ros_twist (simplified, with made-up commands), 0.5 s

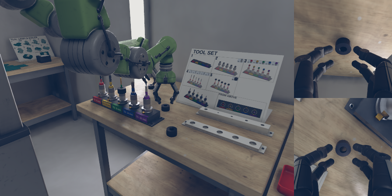R 542 -72 54, 0 0 -100, -61 80 0, 42, tips 18 -29 146, 18 29 147, -18 29 147, -18 -29 146. L 742 193 52, 34 5 -94, -13 99 0, 42, tips 18 29 146, 18 -29 146, -18 -29 147, -18 29 147. Base. Camera -162 -595 425, 68 63 -38, 66 -75 -4

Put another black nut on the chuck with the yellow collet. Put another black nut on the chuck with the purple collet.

right_twist: {linear: {x: 0.001, y: 0.000, z: -0.059}, angular: {x: 0.00, y: 0.00, z: 0.00}}
right_gripper: {position: 0.026}
right_thumb: {thumb_x: 0.000, thumb_y: 0.019, thumb_z: 0.000}
right_index: {index_x: 0.000, index_y: -0.021, index_z: 0.000}
right_middle: {middle_x: 0.000, middle_y: -0.021, middle_z: 0.000}
right_ring: {ring_x: 0.000, ring_y: 0.019, ring_z: 0.000}
left_twist: {linear: {x: 0.001, y: 0.001, z: -0.059}, angular: {x: 0.00, y: 0.00, z: 0.00}}
left_gripper: {position: 0.026}
left_thumb: {thumb_x: 0.000, thumb_y: -0.020, thumb_z: 0.000}
left_index: {index_x: 0.000, index_y: 0.020, index_z: 0.000}
left_middle: {middle_x: 0.000, middle_y: 0.021, middle_z: 0.000}
left_ring: {ring_x: 0.000, ring_y: -0.021, ring_z: 0.000}
cmd_vel: {linear: {x: 0.000, y: 0.000}, angular: {z: 0.000}}
